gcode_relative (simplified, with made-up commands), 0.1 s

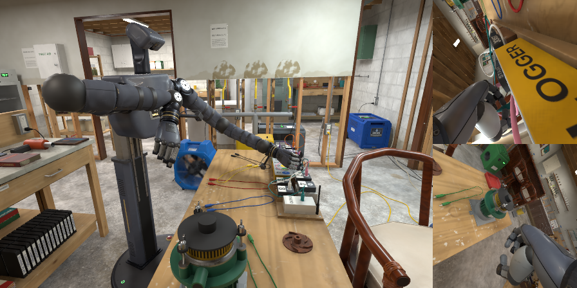R 396 -291 252, -22 -26 -94, 75 -66 0, 7, tips 18 31 107, 18 64 108, 7 43 74, -10 40 66, -21 39 60. L 723 278 90, 91 32 -26, -34 94 -3, 1, tips 18 -35 106, 19 -56 108, 6 -45 63, -10 -43 56, -22 -42 51. Base. Camera 873 -814 532, -47 83 -30, 88 48 -3

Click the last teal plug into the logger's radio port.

T2 G91 G1 X0.3 Y-1.0 Z-1.6 A0.0 B0.0 C0.0 S0.0
